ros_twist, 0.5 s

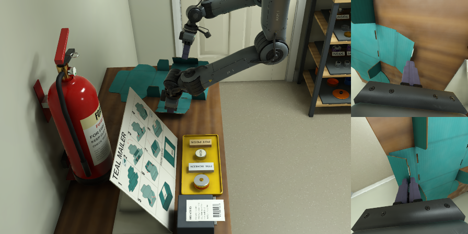R 395 -239 62, 21 28 -94, -1 96 29, 8. L 391 163 55, 21 -31 -93, 0 95 -31, 0. Base. Camera 99 1301 1025, 18 -74 -65, -98 -18 -7

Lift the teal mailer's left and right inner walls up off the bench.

right_twist: {linear: {x: 0.004, y: -0.024, z: 0.016}, angular: {x: -0.01, y: 0.00, z: -0.02}}
right_gripper: {position: 0.032}
left_twist: {linear: {x: 0.002, y: -0.004, z: -0.001}, angular: {x: 0.01, y: 0.00, z: 0.00}}
left_gripper: {position: 0.040}
cmd_vel: {linear: {x: 0.000, y: 0.000}, angular: {z: 0.000}}
